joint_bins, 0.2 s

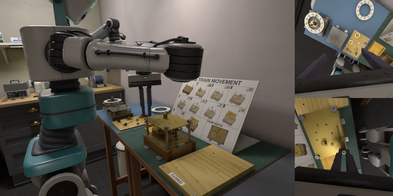R joints 78 47 -75 132 88 -100 -165, 321 -161 142, 0 0 -100, -93 36 0, 14. L joints 118 57 -87 117 -63 106 -78, 353 239 317, 0 0 -100, 61 -79 0, 128. Torso joints 390. Base. Camera 1 -772 357, 46 86 -21, 87 -49 -7

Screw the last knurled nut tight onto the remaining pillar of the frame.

126 128 127 128 125 129 127 0 128 128 128 128 128 128 128 255 128 128 128 128
